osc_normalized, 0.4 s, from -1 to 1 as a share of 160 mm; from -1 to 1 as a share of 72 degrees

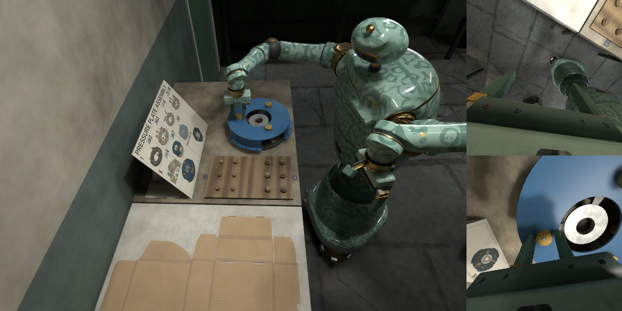R 568 -181 84, 0 0 -100, -99 14 0, 38. L 284 378 220, 0 0 -100, 0 -100 0, 110. Base. Camera 661 785 925, -3 -66 -75, -99 14 -8

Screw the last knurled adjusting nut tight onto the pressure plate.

[-0.001, -0.008, 0.125, 0.000, 0.000, 0.000, 0.30, 0.000, 0.000, 0.000, 0.000, 0.000, 0.000, -1.00, 0.000, 0.000, 0.000]
